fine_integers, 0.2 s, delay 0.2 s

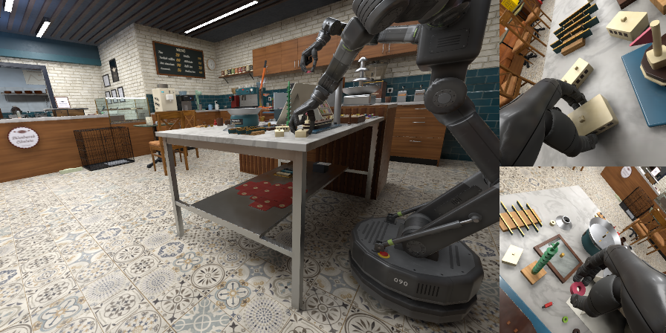R 547 36 1113, 0 0 -100, 95 31 0, 17, tips 15 27 125, 24 58 126, 6 61 125, -10 43 56, -22 42 51. L 420 347 821, 0 0 -100, -96 -27 0, 43, tips 15 -17 124, 24 -75 125, 6 -76 125, -10 -40 61, -21 -40 55. Base. Camera -9 1212 934, 63 -73 -27, -77 -64 -4
54700,3640,111311,-18425,-25376,-10,1738,1460,2727,12503,2430,5841,12602,621,6089,12537,-1011,4314,5571,-2196,4191,5088,42024,34705,82056,-25074,18919,-1,4330,1508,-1722,12415,2374,-7540,12503,630,-7564,12507,-967,-3993,6091,-2108,-3962,5488,0,0,0

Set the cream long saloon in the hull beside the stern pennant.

54683,3629,111318,-18423,-25377,-16,240,1660,3929,12207,2285,5171,12385,582,5629,12369,-1024,4342,5557,-2156,4190,5082,42163,34108,85799,-24869,19224,-6,2835,1601,-2911,12311,2335,-7002,12414,611,-6896,12329,-963,-4087,5767,-2106,-4010,5257,4,-9,3
